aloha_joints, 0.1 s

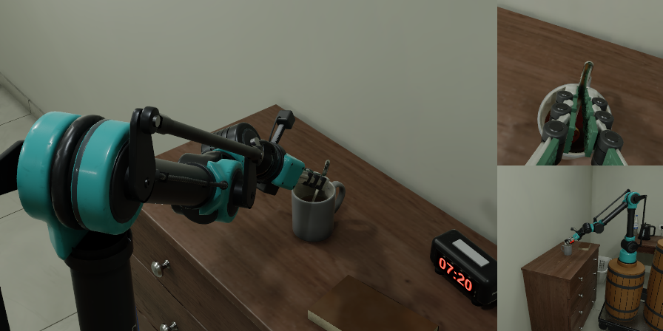R joints -35 4 129 -30 47 -140, 763 232 114, 76 9 -64, 11 -99 0, 7. Camera -15 -638 988, 48 66 -58, 80 -60 -3
[-0.609, 0.062, 2.245, -0.519, 0.827, -2.440, 0.06]

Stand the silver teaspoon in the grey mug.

[-0.609, 0.070, 2.262, -0.516, 0.831, -2.442, 0.00]
